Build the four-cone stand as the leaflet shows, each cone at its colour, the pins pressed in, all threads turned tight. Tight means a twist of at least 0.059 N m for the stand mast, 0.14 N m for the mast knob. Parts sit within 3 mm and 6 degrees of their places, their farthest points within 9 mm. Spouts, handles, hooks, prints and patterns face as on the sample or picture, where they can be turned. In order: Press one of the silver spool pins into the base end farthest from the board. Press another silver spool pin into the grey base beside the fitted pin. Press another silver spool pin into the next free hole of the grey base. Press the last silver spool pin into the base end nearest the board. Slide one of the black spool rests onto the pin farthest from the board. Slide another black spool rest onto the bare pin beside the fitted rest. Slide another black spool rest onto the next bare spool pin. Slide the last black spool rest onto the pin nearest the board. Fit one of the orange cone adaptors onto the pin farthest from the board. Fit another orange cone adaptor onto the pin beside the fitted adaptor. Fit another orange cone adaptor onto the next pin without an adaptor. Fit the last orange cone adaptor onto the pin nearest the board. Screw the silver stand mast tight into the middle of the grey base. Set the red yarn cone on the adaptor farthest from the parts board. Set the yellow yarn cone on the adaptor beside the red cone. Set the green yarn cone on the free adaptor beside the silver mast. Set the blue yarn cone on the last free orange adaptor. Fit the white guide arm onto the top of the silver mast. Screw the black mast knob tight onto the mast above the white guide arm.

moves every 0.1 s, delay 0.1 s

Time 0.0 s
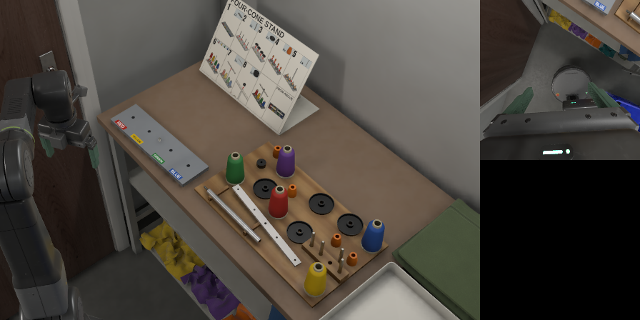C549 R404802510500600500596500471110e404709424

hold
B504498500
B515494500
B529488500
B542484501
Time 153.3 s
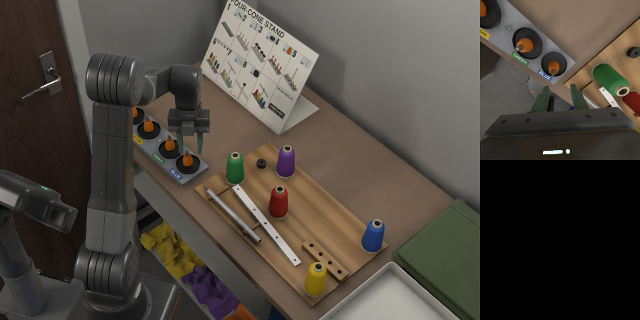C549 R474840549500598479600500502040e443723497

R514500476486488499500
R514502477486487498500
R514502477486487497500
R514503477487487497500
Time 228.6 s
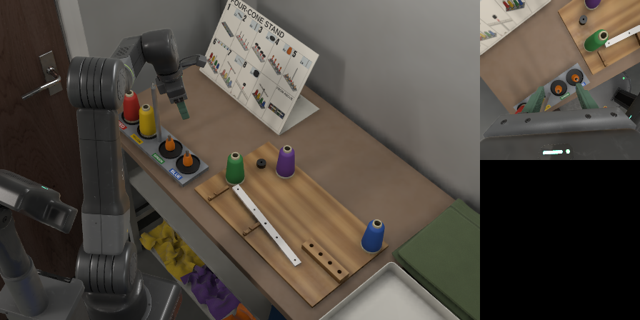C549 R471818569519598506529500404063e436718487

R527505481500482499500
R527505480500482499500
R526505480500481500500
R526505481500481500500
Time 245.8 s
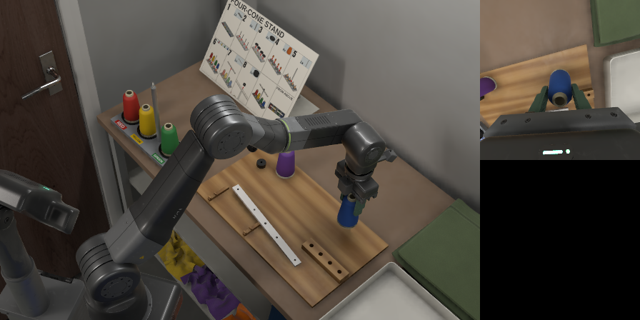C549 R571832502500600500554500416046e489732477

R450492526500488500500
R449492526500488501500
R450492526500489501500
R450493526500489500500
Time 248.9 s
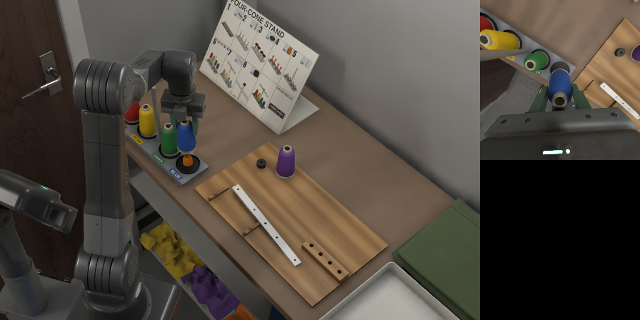C549 R469826557500600500598500481046e439717485

R500509499
R500508499
R500508499
R500509499
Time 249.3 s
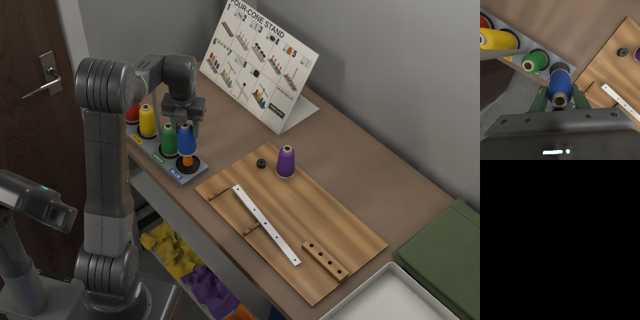C549 R469830557500600500598500481046e439718487

R500512499
R500515499
R499517499
R499518499
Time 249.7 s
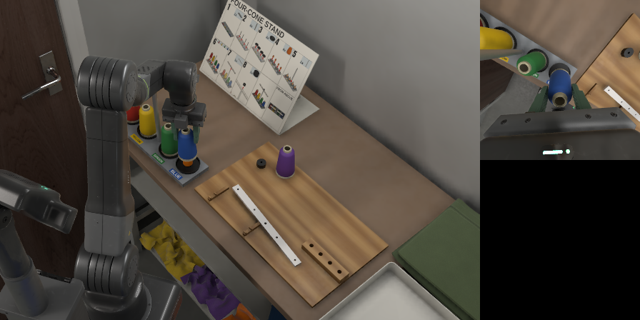C549 R469836557500600500598500481046e440720491

R500518499
R500517499
R500513499
R500509499
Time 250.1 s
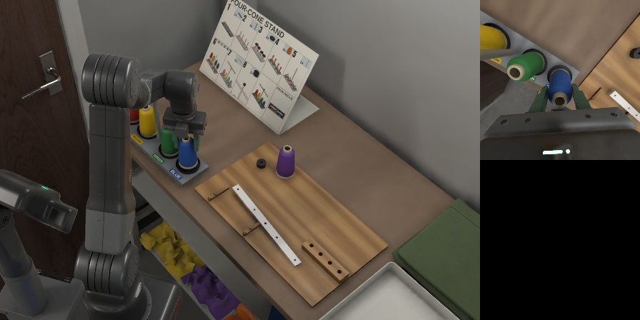C549 R469844557500600500598500481046e441722495

R500504499
hold
hold
R499500499500499500517
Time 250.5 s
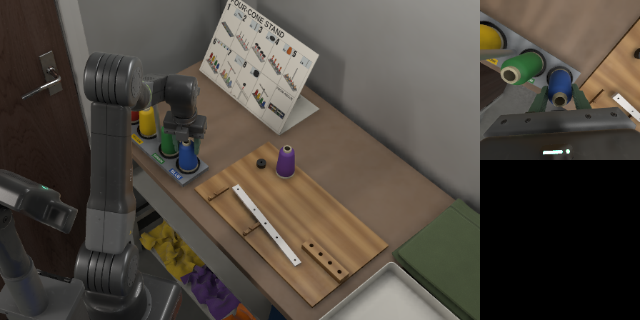C549 R469846557500600500598500481046e441723496

hold
hold
R500500499
hold
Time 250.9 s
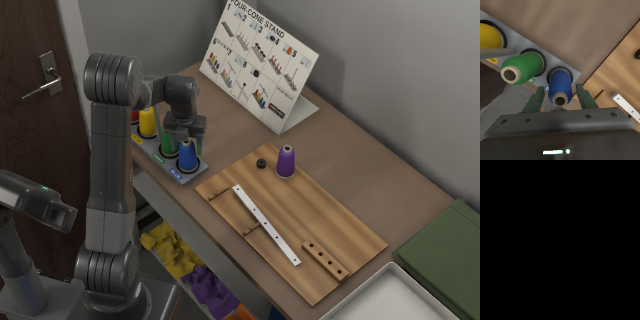C549 R469846557500600500598500482063e441723496

hold
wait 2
R500489499
R500478498
R504467495500498500500
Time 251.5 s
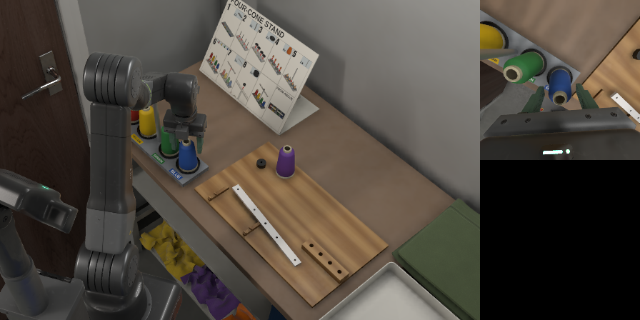C549 R469842556500600500598500482063e441721493

R510464490500495500500
R524476479500490500500
R536494468500487500500
R541506463500486500500
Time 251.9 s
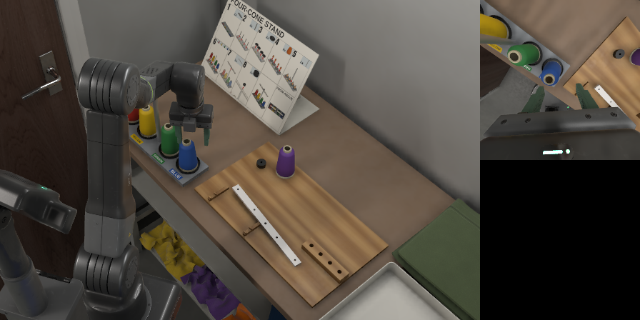C549 R479832548500600500600500495063e443717484

R541511462499485500500
R541513463499485499500
R541514464500485499500
R540514463500485499500
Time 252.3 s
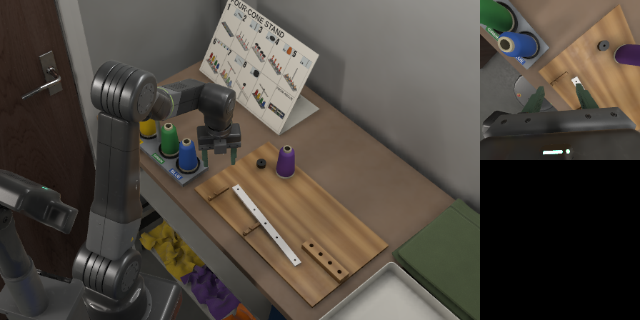C549 R497838533500600500599500517063e451717481

R540515463500485500500
R539517464500485500500
R539518465500485499500
R537520467499486499500
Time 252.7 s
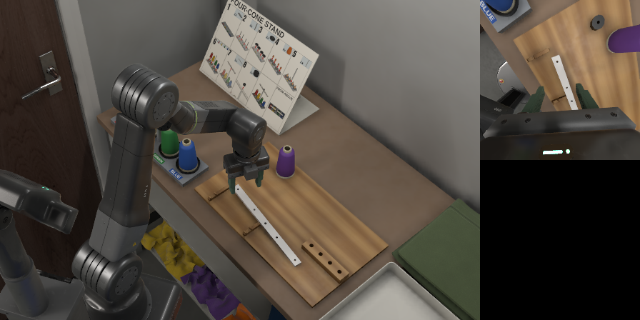C549 R514845517499600501592501539063e462720480

R533522470499487499500
R522522480500492499500
R511519489500497499500
R503511496
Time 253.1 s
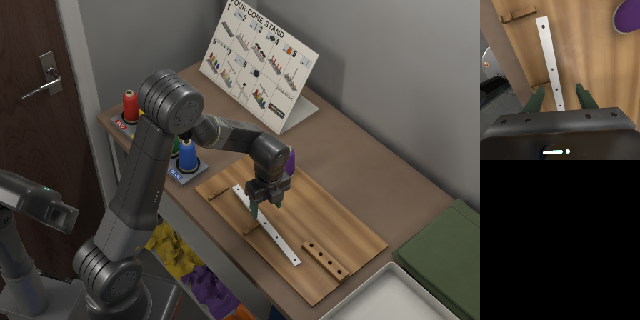C549 R525854508500600500587500550063e472724482

hold
hold
hold
hold
hold
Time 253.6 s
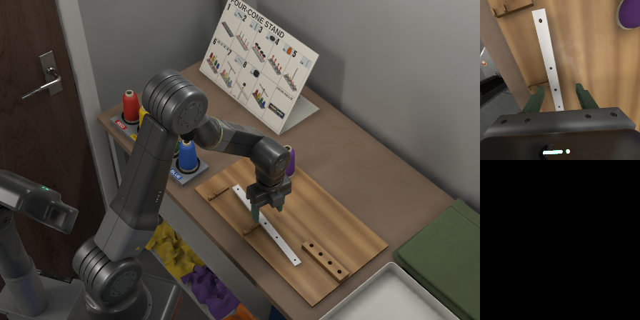C549 R525855508500600500587500550063e473725482

hold
R498499500
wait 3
R498498496500498500476
R496498493500496500500
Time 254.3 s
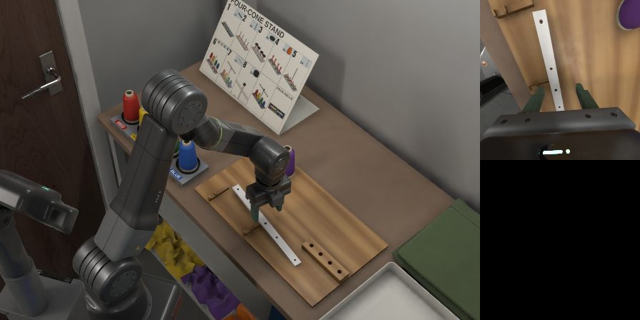C549 R524855508500600500586500551063e472724482

R496499492500495500500
R496500493500495500500
R497500495
R498500498
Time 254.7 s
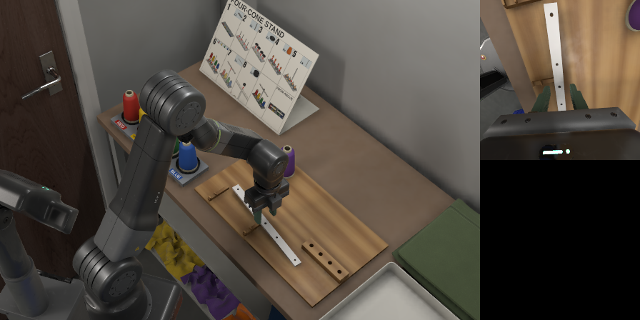C549 R523855505500600500583500556039e471723480

hold
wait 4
R499502500502500501500
R500505499504500502500
R501508498504500502500
